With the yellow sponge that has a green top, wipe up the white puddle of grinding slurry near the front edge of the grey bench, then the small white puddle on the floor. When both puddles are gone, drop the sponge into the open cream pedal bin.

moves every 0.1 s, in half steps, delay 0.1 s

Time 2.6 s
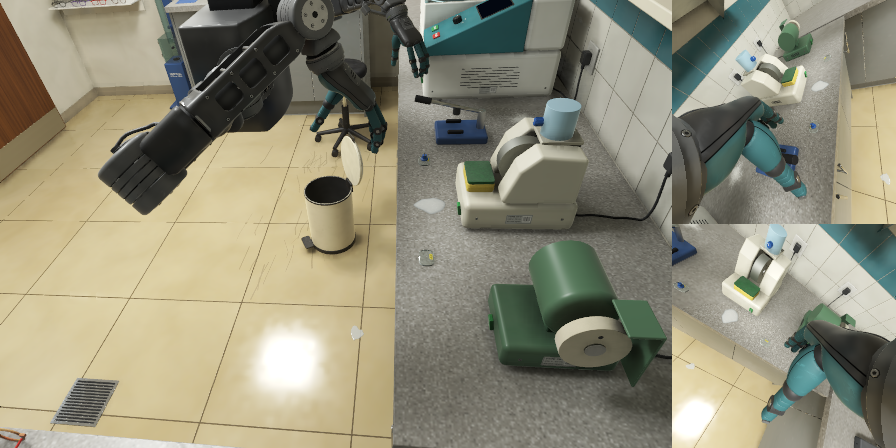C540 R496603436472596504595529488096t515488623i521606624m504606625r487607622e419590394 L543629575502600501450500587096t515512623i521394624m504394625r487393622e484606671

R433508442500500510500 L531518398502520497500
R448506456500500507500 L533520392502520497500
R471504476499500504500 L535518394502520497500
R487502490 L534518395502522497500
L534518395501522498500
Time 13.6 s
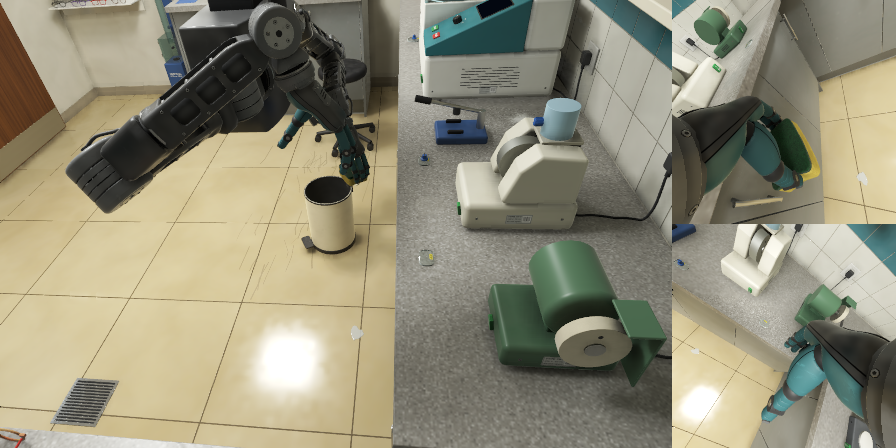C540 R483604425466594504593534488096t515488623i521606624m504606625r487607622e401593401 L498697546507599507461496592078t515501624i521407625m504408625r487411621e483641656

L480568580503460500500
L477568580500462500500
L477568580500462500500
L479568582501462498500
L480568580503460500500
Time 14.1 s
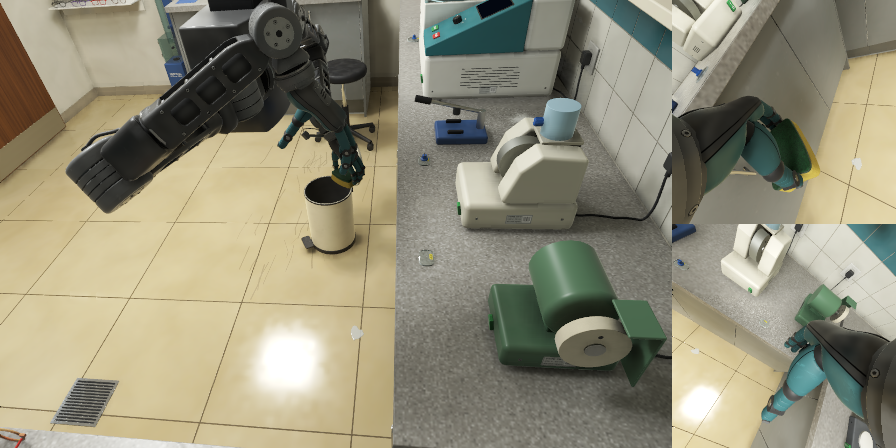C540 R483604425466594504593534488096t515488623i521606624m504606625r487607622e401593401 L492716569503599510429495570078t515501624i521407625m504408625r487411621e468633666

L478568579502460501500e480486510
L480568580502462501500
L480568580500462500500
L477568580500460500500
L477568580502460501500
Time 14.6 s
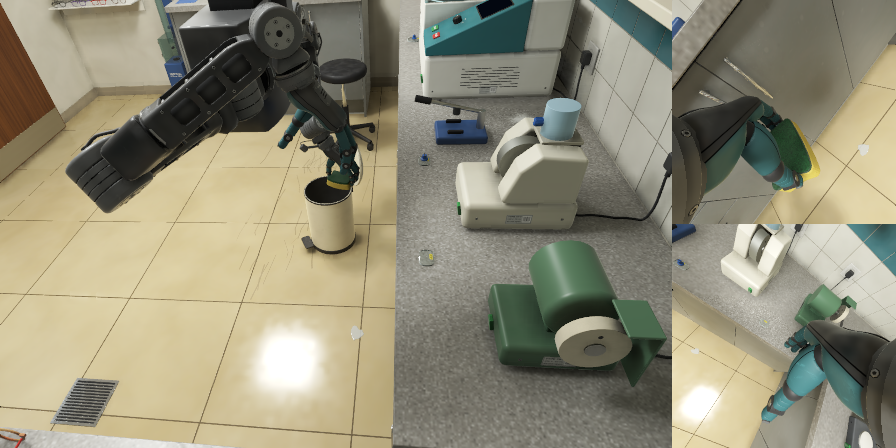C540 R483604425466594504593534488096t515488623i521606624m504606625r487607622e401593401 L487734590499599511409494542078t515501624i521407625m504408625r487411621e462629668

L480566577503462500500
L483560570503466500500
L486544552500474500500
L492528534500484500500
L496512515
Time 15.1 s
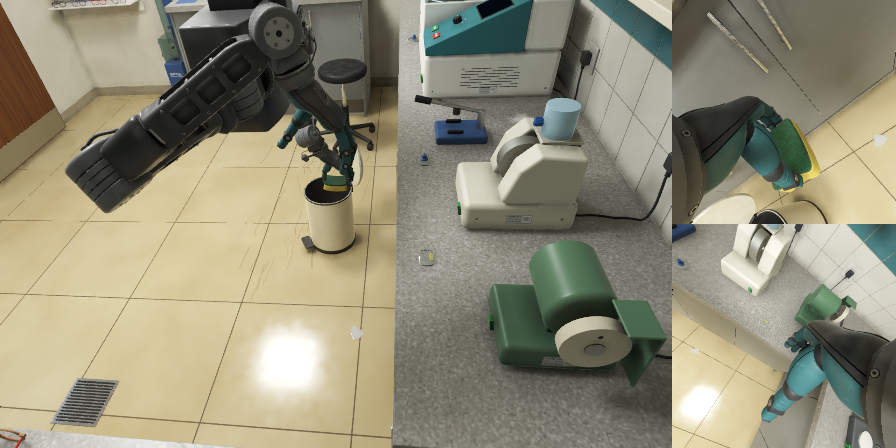C540 R483604425466594504593534488096t515488623i521606624m504606625r487607622e401593401 L482749607495599510401494514078t515501624i521407625m504408625r487411621e457632667

hold
L500500500
L500500500500498500500
hold
hold
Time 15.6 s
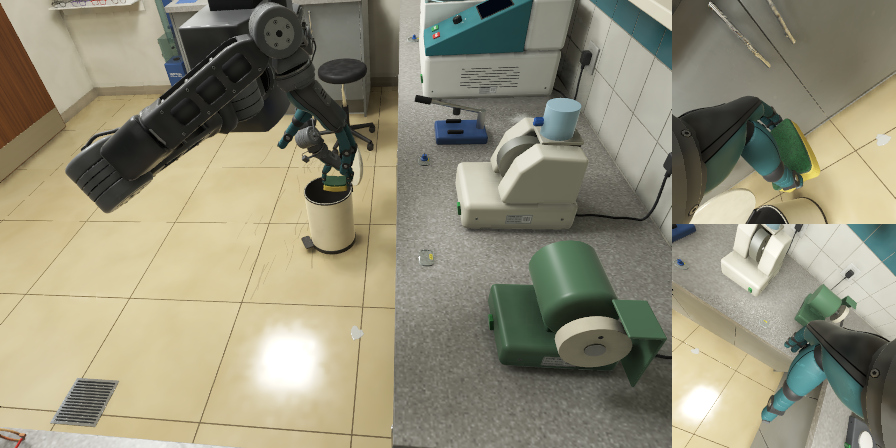C540 R483604425466594504593534488096t515488623i521606624m504606625r487607622e401593401 L482750609495599511401494512078t515501624i521407625m504408625r487411621e456632667

B500499499
B500493490
B500482474
B501470455
B502461442
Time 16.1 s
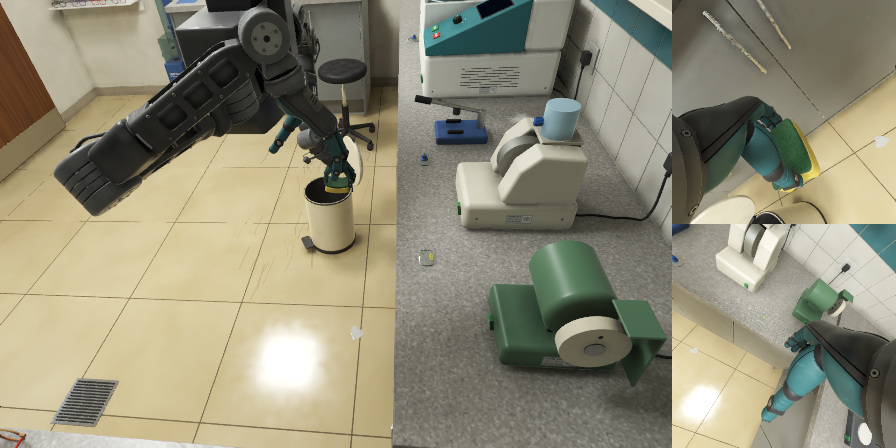C540 R477605419466594506593534484096t515488623i521606624m504606625r487607622e396593399 L485750603496599511402494516078t515501624i521407625m504408625r487411621e460632663

B503456435
B505456435
B507461441
B507470454
B505482472
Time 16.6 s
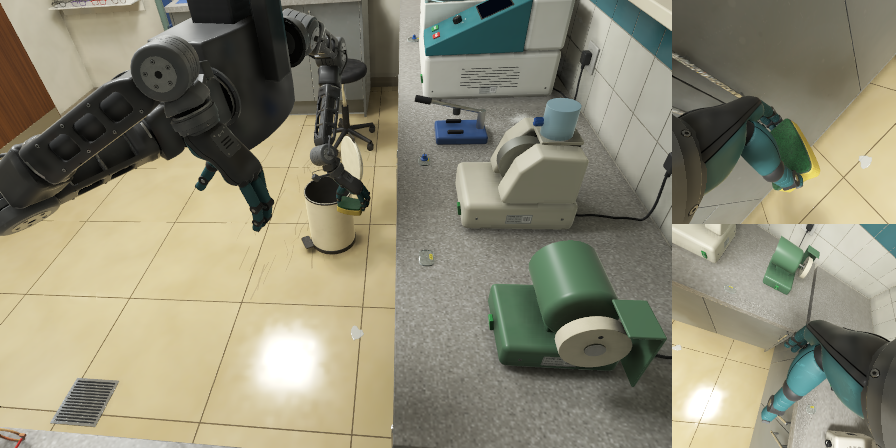C540 R449604390468594513587534464096t515488623i521606624m504606625r487607622e366593390 L497750567498599511408494538078t515501624i521407625m504408625r487411621e486632634

hold
hold
hold
hold
hold
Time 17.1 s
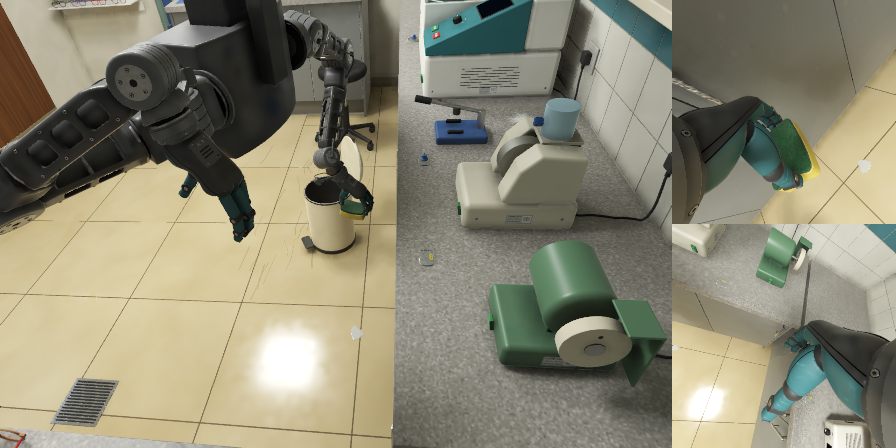C540 R445604388469594514586534461096t515488623i521606624m504606625r487607622e359593389 L498750564498599512409494540078t515501624i521407625m504408625r487411621e491632627

hold
hold
hold
R500504500 L500504500
R500512500e500512500 L500512500e500512500
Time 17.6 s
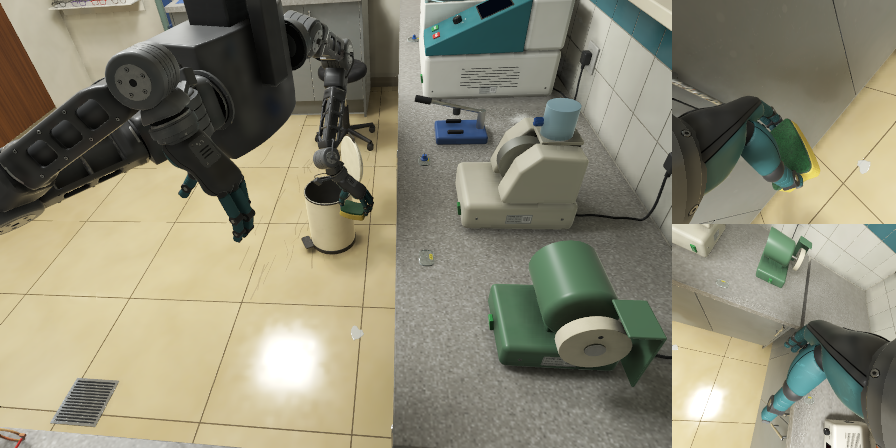C540 R445604387469594514586534461096t515488623i521606624m504606625r487607622e360593389 L498750563498599512409494540078t515501624i521407625m504408625r487411621e491632627

R500520500e501522498 L500520500e500520500
R500526500e503530499 L500526500e502528501
R500530500e500532500 L500530500e502530501
R500538500e500538500 L500538500e500538500
R500544500e497540501 L500544500e498542499
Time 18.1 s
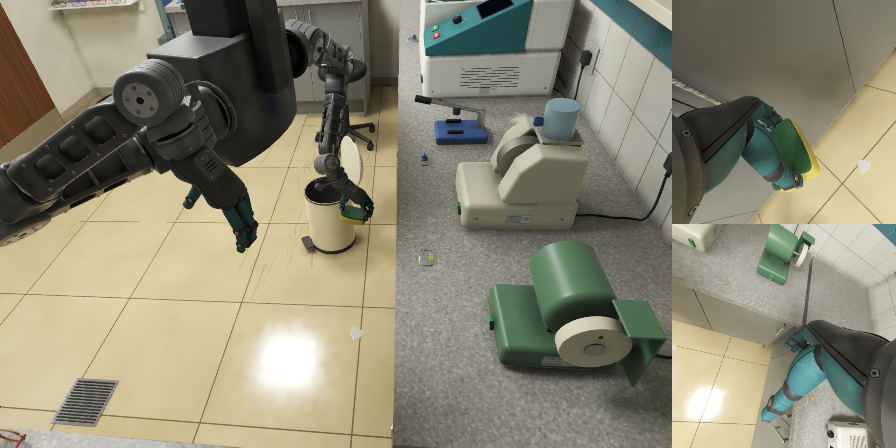C540 R445610387469594514586534461096t515488623i521606624m504606625r487607622e359599389 L498756563498599512409494540078t515501624i521407625m504408625r487411621e491638627

R500550500e496542505 L500550500e496548499
R500552500e494544504 L500552500e497550497
R500546500e497544501 L500546500e498546499
R500544500e500544500 L500542500e500544500
R500546500e500546500 L500544500e500544500
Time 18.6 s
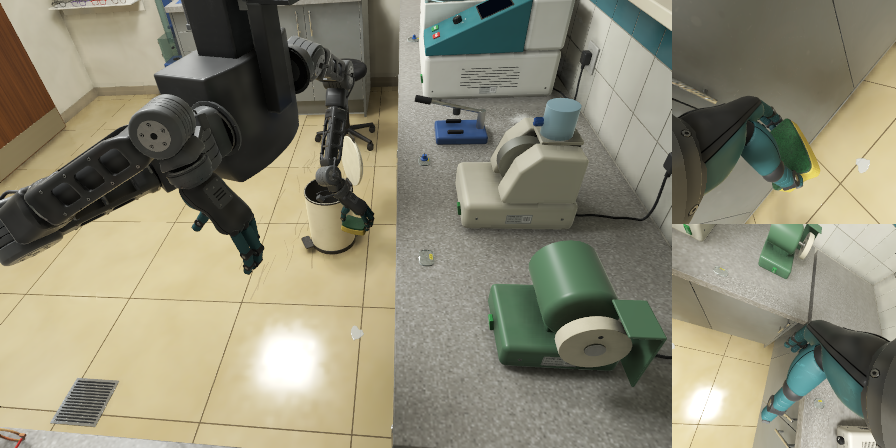C540 R445623387469594514586534461096t515488623i521606624m504606625r487607622e359610390 L498769563498599512409494540078t515501624i521407625m504408625r487411621e490650626

R500542500e500544500 L500542500e502542501
R500544500e500542500 L500544500e500544500
R500542500e501544498 L500542500e500544500
R500544500e500544500 L500544500e500544500
R500544500e500544500 L500544500e500544500
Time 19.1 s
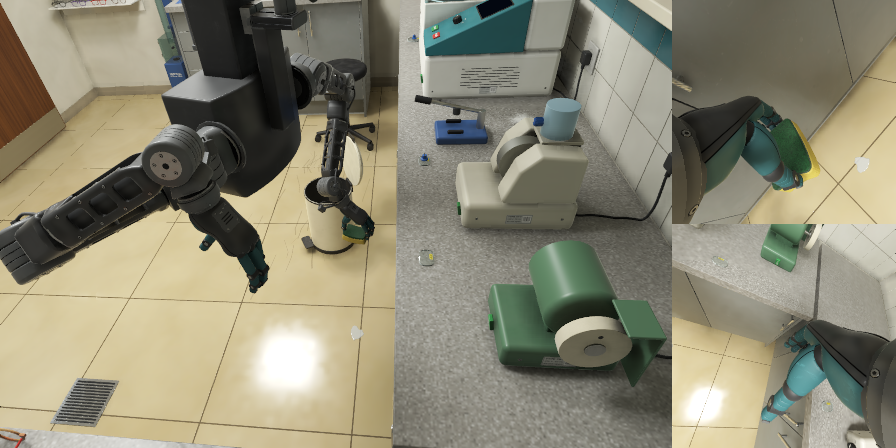C540 R445635387469594514586534461096t515488623i521606624m504606625r487607622e359621390 L498780563498599512409494540078t515501624i521407625m504408625r487411621e490661626

R500544500e500544500 L500544500e500544500
R500544500e500544500 L500544500e500544500
R500542500e500544500 L500544500e500544500
R500542500e501544498 L500542500e500544500
R500544500e500544500 L500544500e500544500
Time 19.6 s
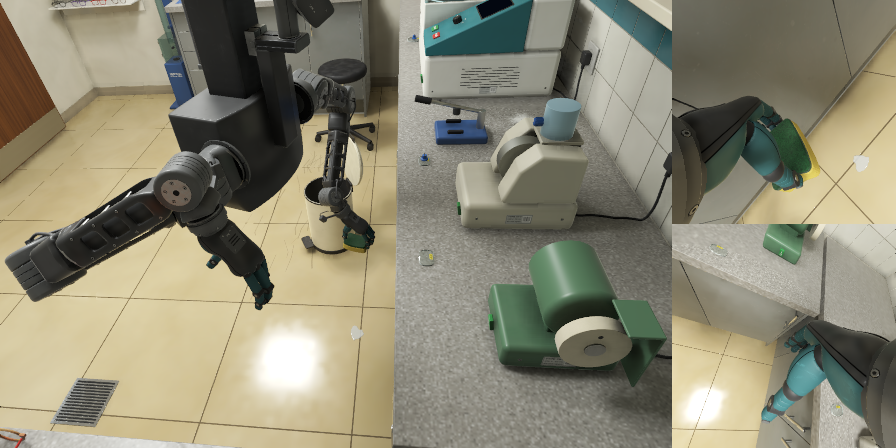C540 R445645387469594514586534461096t515488623i521606624m504606625r487607622e359633390 L498791563498599512409494540078t515501624i521407625m504408625r487411621e490673626

R500544500e500544500 L500544500e500544500
R500542500e500544500 L500542500e500544500
R500544500e500544500 L500544500e500544500
R500544500e500544500 L500544500e500544500
R500546500e499544502 L500546500e501546498
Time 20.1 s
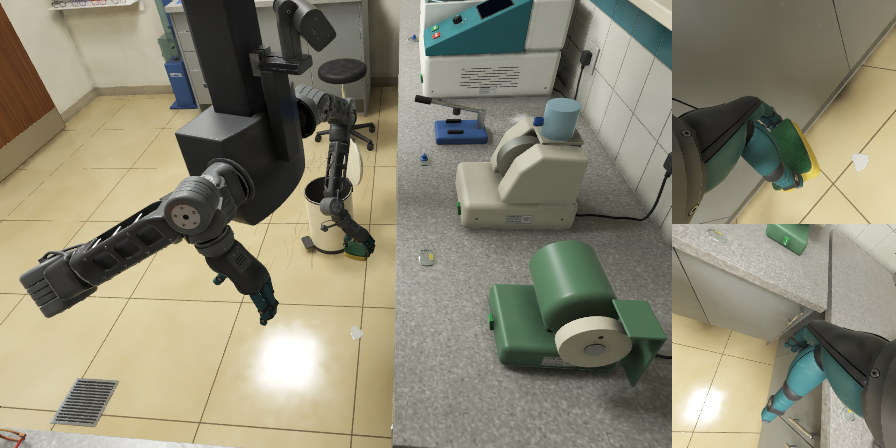C540 R445658387469594514586534461096t515488623i521606624m504606625r487607622e359644390 L498804563498599512409494540078t515501624i521407625m504408625r487411621e490684626

R500544500e500544500 L500544500e500544500
R500542500e501544498 L500542500e500542500
R500540500e501542498 L500538500e500540500
R500542500e500540500 L500542500e500542500
R500542500e500542500 L500542500e500542500
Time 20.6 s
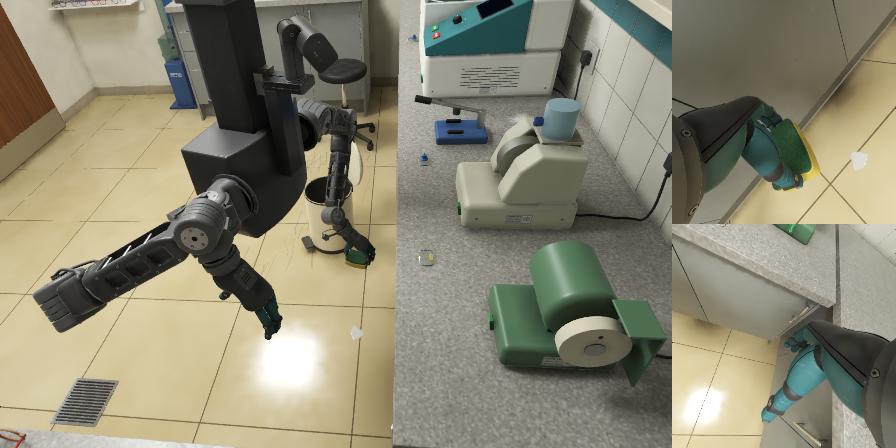C540 R445669387469594514586534461096t515488623i521606624m504606625r487607622e359655389 L498815563498599512409494540078t515501624i521407625m504408625r487411621e490695626

R500542500e500542500 L498542499e500542500
R500540500e501542498 L500540500e502540501
R500544500e500542500 L500544500e500544500
R500544500e500544500 L500544500e500544500
R500544500e500544500 L500544500e500544500
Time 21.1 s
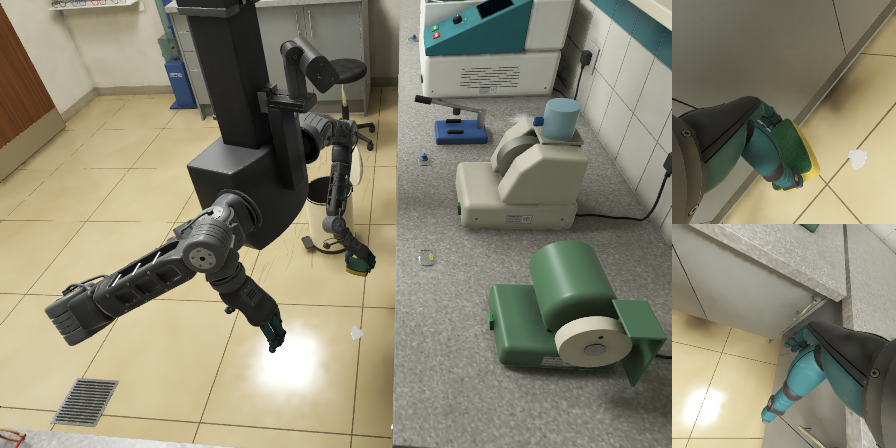C540 R445680387469594514586534461096t515488623i521606624m504606625r487607622e359666390 L498826563498599512409494540078t515501624i521407625m504408625r487411621e491706626

R500544500e500544500 L500544500e500544500
R500544500e500544500 L500542500e500542500
R500540500e500542500 L500540500e500540500
R500540500e500540500 L500540500e500540500
R500540500e500540500 L500540500e500542500
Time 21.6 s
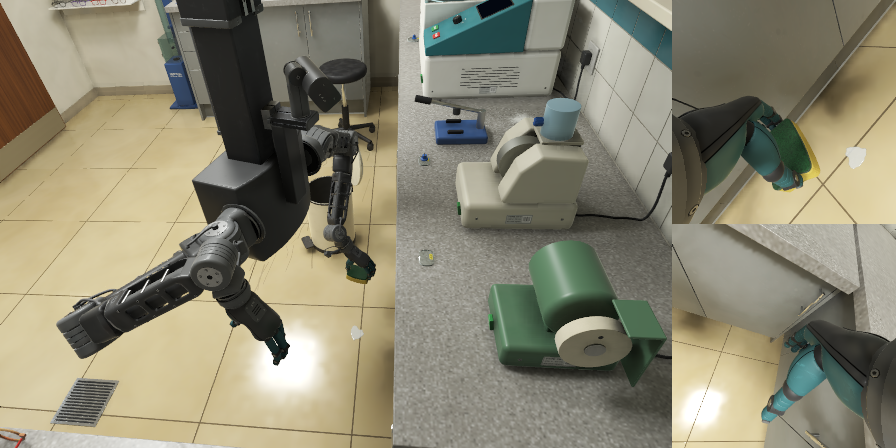C540 R445691387469594514586534461096t515488623i521606624m504606625r487607622e359678390 L498837563498599512409494540078t515501624i521407625m504408625r487411621e491718626

R500542500e501542498 L500540500e500542500
R500538500e503542497 L500538500e501540503
R500532500e506542494 L500532500e503536503
R500524500e506534494 L500524500e503528503
R500516500e503522497 L502518501e502518501
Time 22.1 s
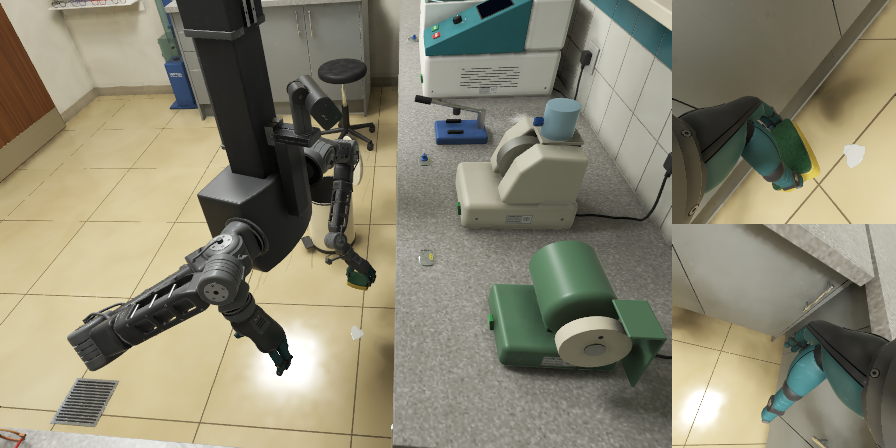C540 R445700387469594514586534461096t515488623i521606624m504606625r487607622e359689389 L498846563498599512409494540078t515501624i521407625m504408625r487411621e491728627

R500510500e500510500 L500512500e500512500
R500506500 L500506500
hold
hold
hold
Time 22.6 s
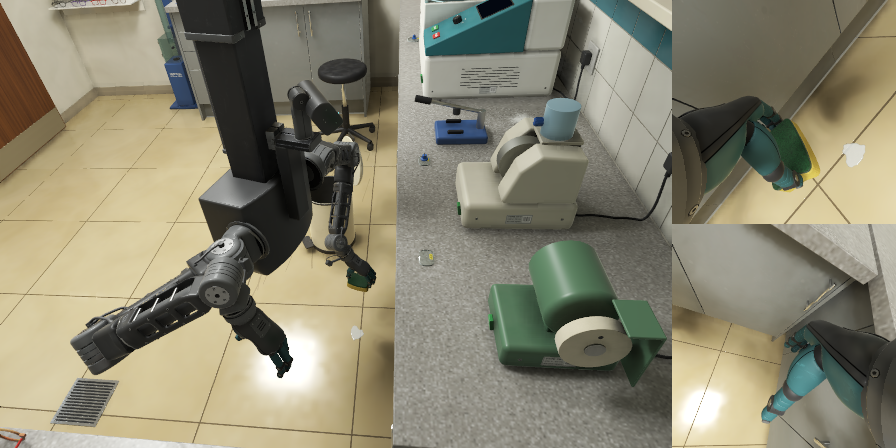C540 R445702387469594514586534461096t515488623i521606624m504606625r487607622e360692389 L498848563498599512409494540078t515501624i521407625m504408625r487411621e491731627

L501528498
L503558499
L503588497
L504604495
L504614495
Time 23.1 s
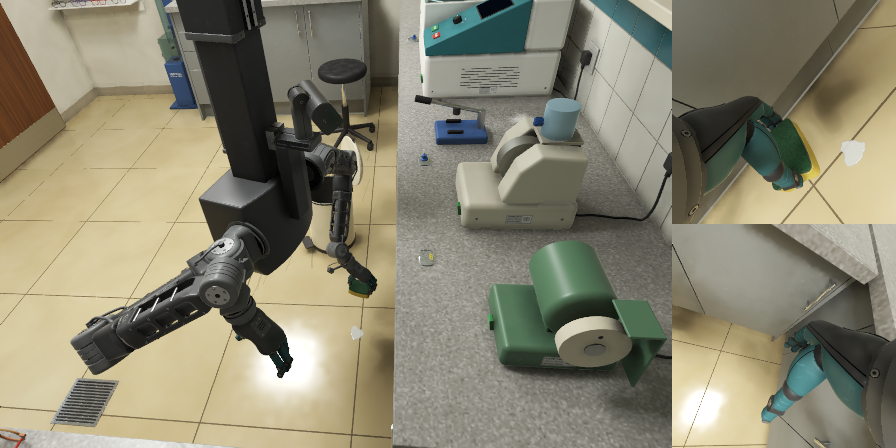C540 R445702387469594514586534461096t515488623i521606624m504606625r487607622e360692389 L499862563498599512409494540078t515501624i521407625m504408625r487411621e488738623

L506614496e477574434
L505614498e478574424
L505612498e477572415
L503602499500500500500e476566413
L503586499e481556410
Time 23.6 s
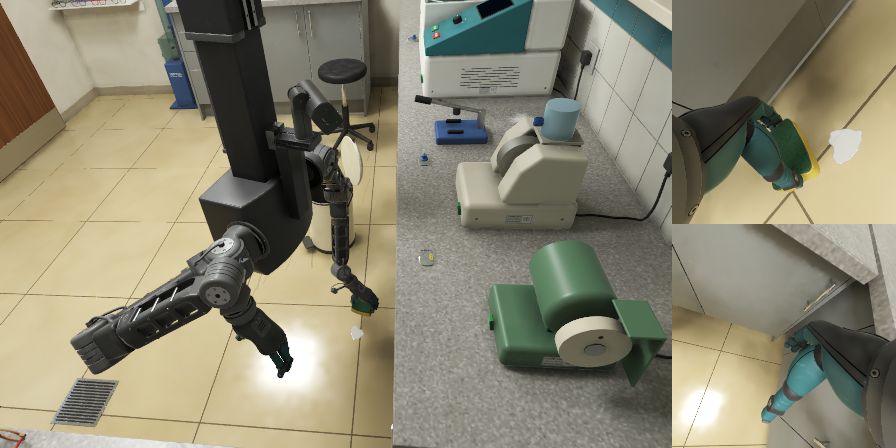C540 R445703387469594514586534461096t515488623i521606624m504606625r487607622e359691389 L500891562498599511409494540078t515501624i521407625m504408625r487411621e481757605

L502570501501500498500e486546414
L502556501e490538416
L500548500
L497542497
L492528480
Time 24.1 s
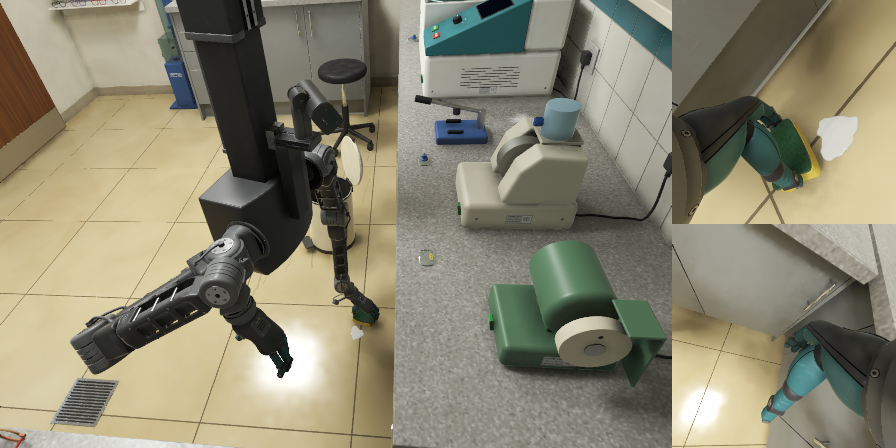C540 R445702387469594514586534461096t515488623i521606624m504606625r487607622e359691389 L500906562499599511409495541078t515501624i521407625m504408625r487411621e477769582

L486512463
L480502455
L476500449t502496501
L475502446
L473502444
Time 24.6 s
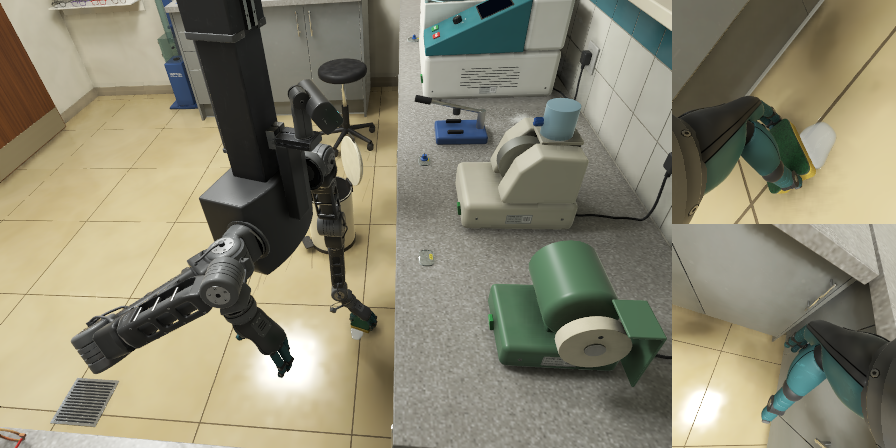C540 R445703388469594514586534461096t515488623i521606624m504606625r487607622e359691389 L497910553499599511409495541079t513502624i521408625m504408625r487411621e474772570

L475500446
L474500448
L475500451
L476500449
L471500456
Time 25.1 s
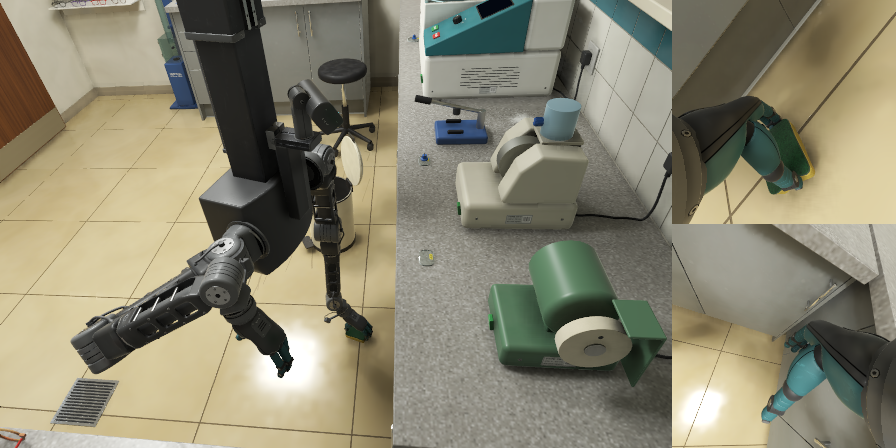C540 R445703388469594514586534461096t515488623i521606624m504606625r487607622e359691389 L491910540499599511409495541080t514503624i521408625m504408625r487411621e471773564

L465500466
L469500493
L479500522
L498502546
L512502555m500501500
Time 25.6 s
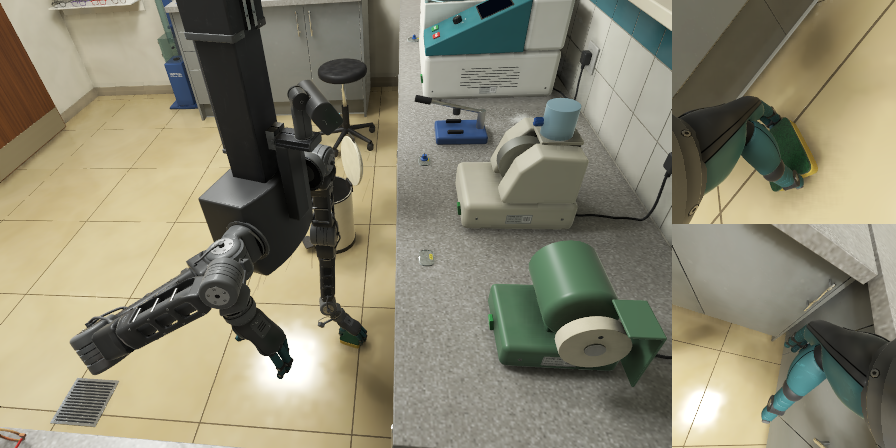C540 R445702387469594514586534461096t515488623i521606624m504606625r487607622e359691389 L485910537499599511409495541080t515502624i521407625m504408625r487411621e467773560

L520500558
L523500559
L525500560
L526500558
L523496555
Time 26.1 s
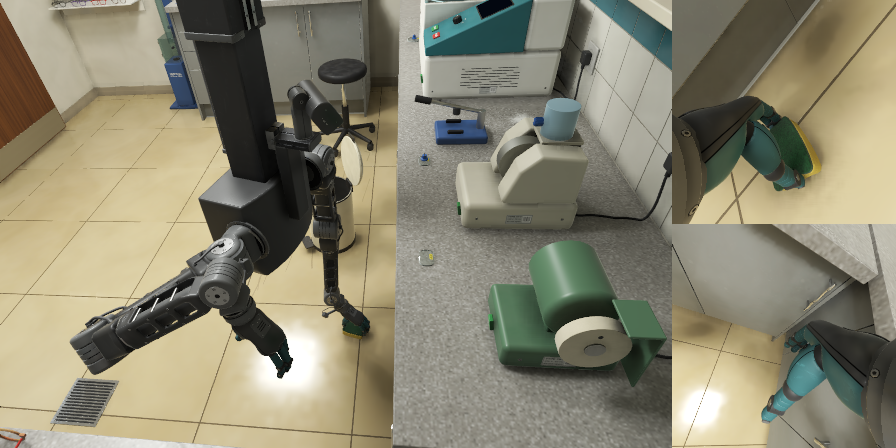C540 R445703387469594514586534461096t515488623i521606624m504606625r487607622e359691389 L489910548499599511409495540080t517502624i521407625m504408625r487412621e470772568

L522488552
L518470545
L514450533
L512438521
L509436516
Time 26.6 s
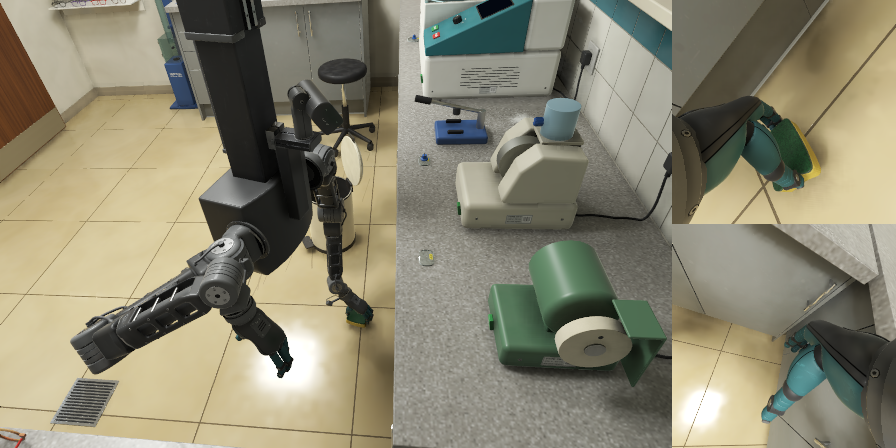C540 R445703388469594514586534461096t515488623i521606624m504606625r487607622e359691389 L494902560499599512409494540079t516502624i521407625m504408625r487412621e474768587

L508438513
L507452511
hold
hold
hold
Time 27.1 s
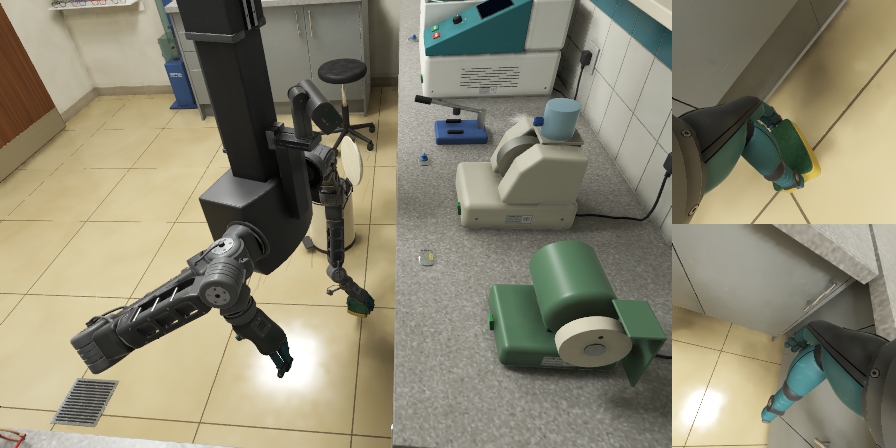C540 R445703388469594514586534461096t515488623i521606624m504606625r487607622e359691389 L496891563499599512409495540079t516502624i521407625m504408625r487412621e476759604

L499500497
hold
hold
hold
L501500498e482500502
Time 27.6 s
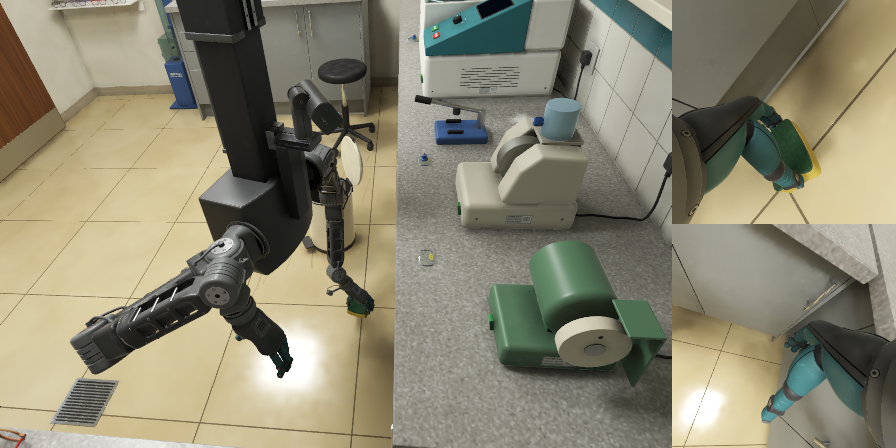C540 R445703387469594514586534461096t515488623i521606624m504606625r487607622e359691389 L495891562499599511409495540079t516502624i521407625m504408625r487412621e476759603

Le463502502
Le453502502
Le451502500
Le451502495
L500500500e450502491
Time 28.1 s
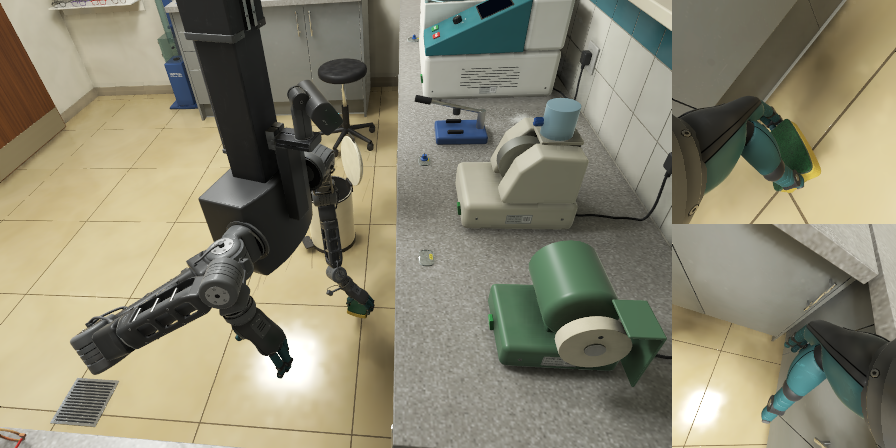C540 R445703387469594514586534461096t515488623i521606624m504606625r487607622e359692389 L495891562499599512409494541079t516502624i521407625m504408625r487412621e468760604

Le449502488
Le448502484
Le450502480
Le451502478
Le452504474
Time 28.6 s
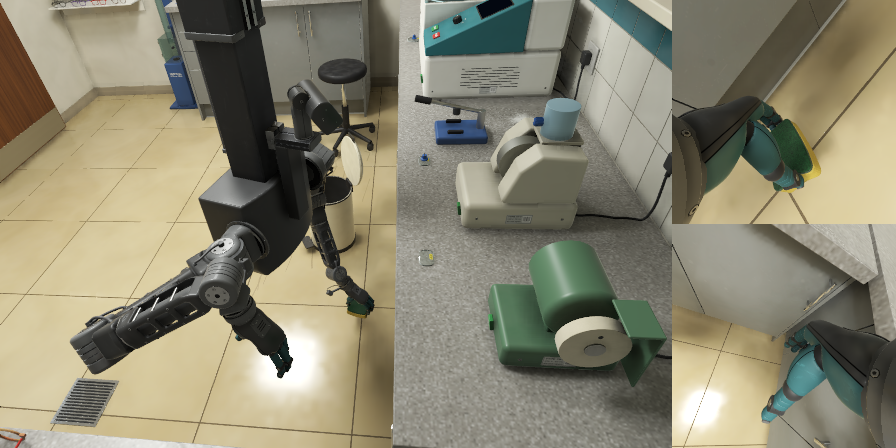C540 R445703387469594514586534461096t515488623i521606624m504606625r487607622e359691389 L495891562499599511409494541079t516502624i521407625m504408625r487412621e455760600

Le455504471
Le458504468
Le462504465
Le466504464
Le470504466
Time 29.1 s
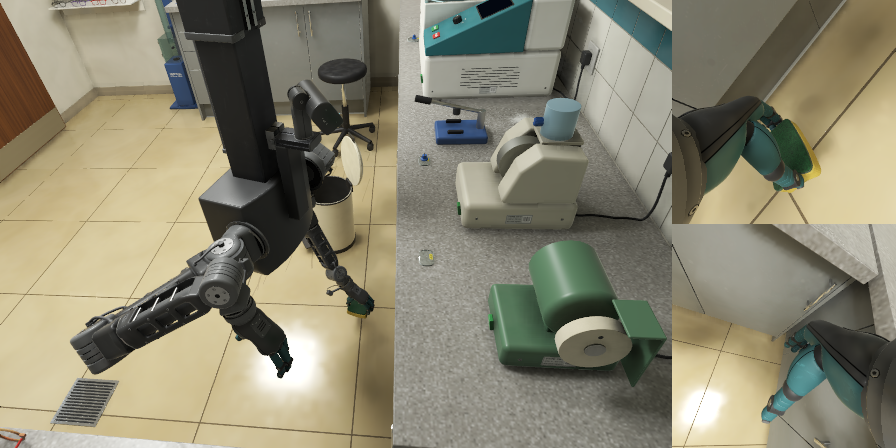C540 R445703387469594514586534461096t515488623i521606624m504606625r487607622e359691389 L495891562499599511409495541079t516502624i521407625m504408625r487412621e443761593

Le477504470
Le482502474
Le486502480
L499492508500498500500
L496478524500496500500
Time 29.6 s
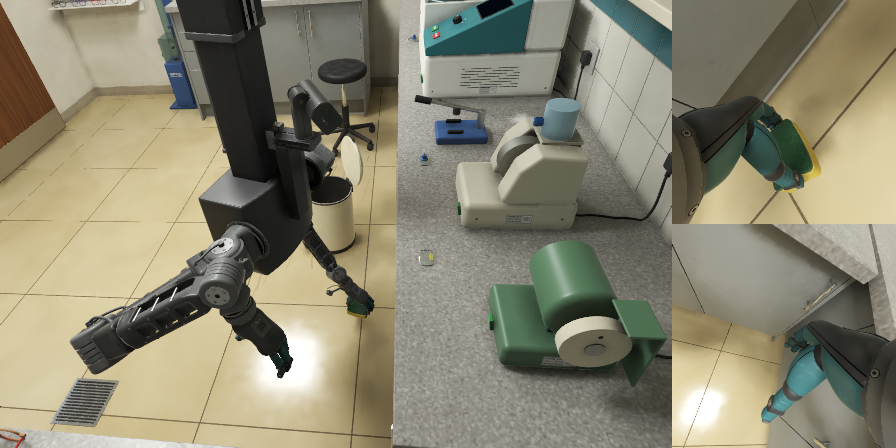C540 R445703387469594514586534461096t515488623i521606624m504606625r487607622e359691389 L495891562499599511409495540079t516502624i521407625m504408625r487412621e438762586

L489460549500492500500
L483442570500488500500
L478432586500486500500e433450516
L477428587500484500500e441446523
L481426589501484498500e448444528
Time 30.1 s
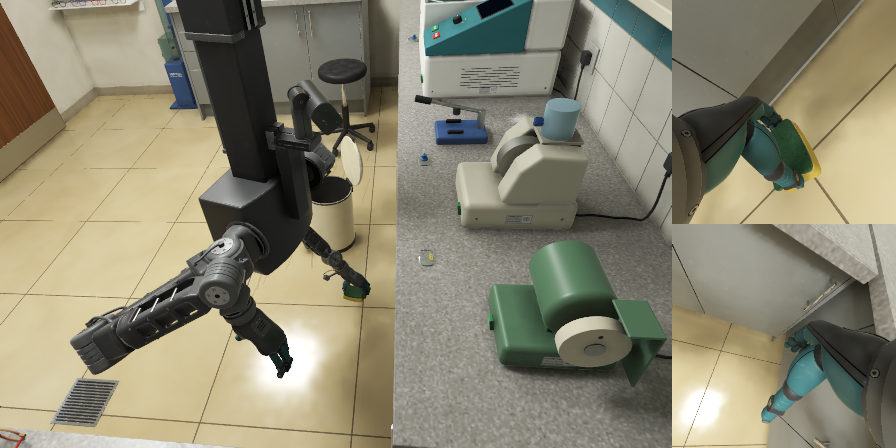C540 R445703387469594514586534461096t515488623i521606624m504606625r487607622e359692389 L491878578498599511405494532079t516502624i521407625m504408625r487412621e424754587

L484426588501484498500e453442526
L481426589501484498500
L479428588500484500500
L479428588500484500500
L480428586500484500500
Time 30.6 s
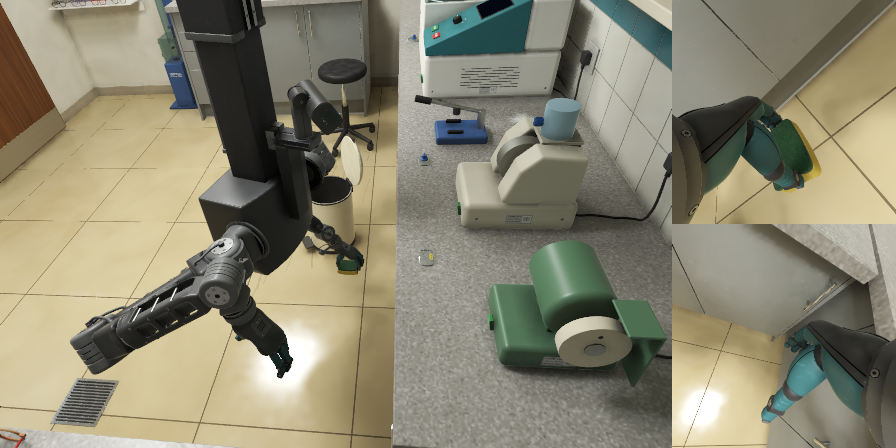C540 R445703387469594514586534461096t515488623i521606624m504606625r487607622e359691389 L486859601497599511402495518079t516502624i521407625m504408625r487412621e413739594

L482428587500484500500e466456494
L481428589500484500500e461480454
L478428586501484498500e465494438
L477428583501484498500e473494450
L480426586500484500500e482496466
